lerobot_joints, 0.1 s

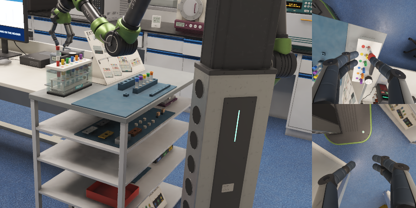R joints 1 -26 85 -1 -99 -1, 151 -223 713, 0 0 -100, 100 0 0, 39, tips 0 -29 145, 12 28 147, -12 28 147. L joints 28 22 102 -16 -88 -159, 546 506 1109, 0 0 -100, 59 81 0, 27, tips 0 22 146, 12 -21 147, -12 -21 147. Torso joints 758. Base. Camera -1176 649 1435, 89 -32 -33, -31 -95 7
{"right_j1.pos": 0.7, "right_j2.pos": -26.1, "right_j3.pos": 84.7, "right_j4.pos": -0.6, "right_j5.pos": -98.5, "right_j6.pos": -0.6, "right_grip.pos": 31, "right_thumb_x.pos": 0.0, "right_thumb_y.pos": -28.9, "right_thumb_z.pos": 145.2, "right_index_x.pos": 11.5, "right_index_y.pos": 27.6, "right_index_z.pos": 146.7, "right_middle_x.pos": -11.5, "right_middle_y.pos": 27.6, "right_middle_z.pos": 146.7, "left_j1.pos": 28.2, "left_j2.pos": 22.4, "left_j3.pos": 102.5, "left_j4.pos": -16.3, "left_j5.pos": -87.9, "left_j6.pos": -159.1, "left_grip.pos": 21, "left_thumb_x.pos": 0.0, "left_thumb_y.pos": 22.4, "left_thumb_z.pos": 145.9, "left_index_x.pos": 11.5, "left_index_y.pos": -20.9, "left_index_z.pos": 146.8, "left_middle_x.pos": -11.5, "left_middle_y.pos": -21.5, "left_middle_z.pos": 147.1, "t1.pos": 758.1, "forward.pos": 0.0, "left.pos": 0.0, "turn_left.pos": 0.0}

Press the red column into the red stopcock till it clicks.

{"right_j1.pos": 0.7, "right_j2.pos": -26.1, "right_j3.pos": 84.7, "right_j4.pos": -0.6, "right_j5.pos": -98.6, "right_j6.pos": -0.6, "right_grip.pos": 31, "right_thumb_x.pos": 0.0, "right_thumb_y.pos": -28.7, "right_thumb_z.pos": 145.5, "right_index_x.pos": 11.5, "right_index_y.pos": 27.6, "right_index_z.pos": 146.7, "right_middle_x.pos": -11.5, "right_middle_y.pos": 27.6, "right_middle_z.pos": 146.7, "left_j1.pos": 28.1, "left_j2.pos": 21.4, "left_j3.pos": 101.7, "left_j4.pos": -16.4, "left_j5.pos": -86.4, "left_j6.pos": -158.6, "left_grip.pos": 21, "left_thumb_x.pos": 0.0, "left_thumb_y.pos": 22.5, "left_thumb_z.pos": 145.9, "left_index_x.pos": 11.5, "left_index_y.pos": -21.0, "left_index_z.pos": 146.8, "left_middle_x.pos": -11.5, "left_middle_y.pos": -21.6, "left_middle_z.pos": 147.0, "t1.pos": 758.1, "forward.pos": -0.1, "left.pos": -0.1, "turn_left.pos": 0.0}
